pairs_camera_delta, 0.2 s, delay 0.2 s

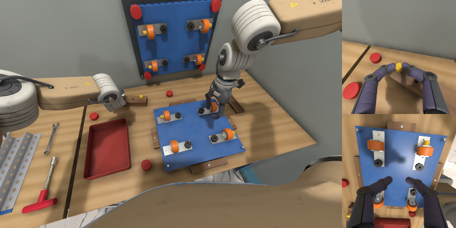R 167 -12 510, 0 58 82, 29 78 -55, 29, tips 0 -23 146, 0 23 147. L -311 -107 661, -42 -24 87, 86 -41 30, 9, tips 0 13 144, 0 -13 145. Base. Camera 553, 0 -58 -81

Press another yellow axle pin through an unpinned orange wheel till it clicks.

R: position x=+0 y=+0 z=+0 grip=-1 thumb thumb_x=+0 thumb_y=+0 thumb_z=+0 index index_x=+0 index_y=+0 index_z=+0 | L: position x=+18 y=+5 z=-35 rotation rx=-0.1 ry=+4.6 rz=-5.2 grip=-9 thumb thumb_x=+0 thumb_y=-38 thumb_z=-27 index index_x=+0 index_y=+52 index_z=-47 | base forward=+0 left=+0 turn_left=+0.0
